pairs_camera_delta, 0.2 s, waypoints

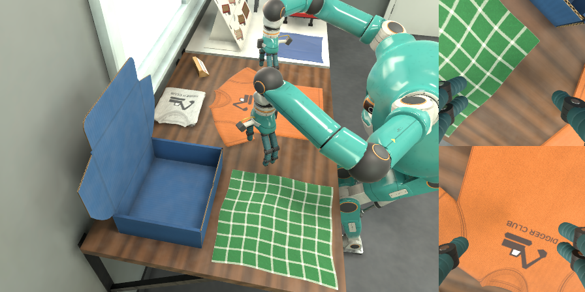R 182 -294 1256, -1 69 72, 24 70 -67, 96, tips 0 -56 146, 12 57 147, -12 57 147. L 118 4 965, -1 69 72, -45 -65 62, 91, tips 0 52 147, 12 -56 148, -12 -56 148. Base. Camera 825, 1 -69 -72

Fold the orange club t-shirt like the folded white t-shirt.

R: position x=-12 y=-5 z=+9 rotation rx=+0.0 ry=-2.8 rz=-2.9 grip=-18 thumb thumb_x=+0 thumb_y=+16 thumb_z=+0 index index_x=+0 index_y=-11 index_z=+1 middle middle_x=+0 middle_y=-11 middle_z=+1 | L: position x=-18 y=-17 z=+18 rotation rx=+0.1 ry=-3.8 rz=-4.0 grip=-3 thumb thumb_x=+0 thumb_y=-4 thumb_z=+0 index index_x=+0 index_y=+5 index_z=+0 middle middle_x=+0 middle_y=+5 middle_z=+0 | base forward=+0 left=+0 turn_left=+0.0
